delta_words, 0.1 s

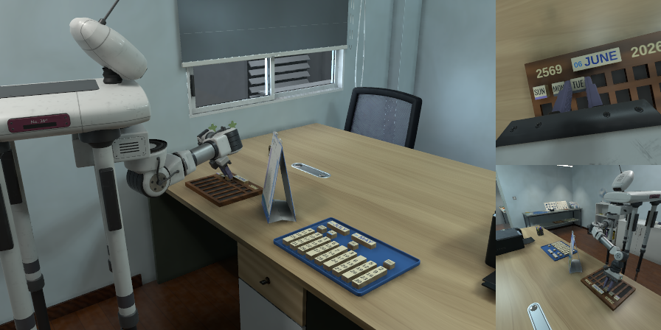R -111 760 1992, 38 88 27, 58 0 -81, 25. Base. Camera 1558, -1 34 94, 100 3 0

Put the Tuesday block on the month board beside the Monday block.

R down 5 close 6 B500500500
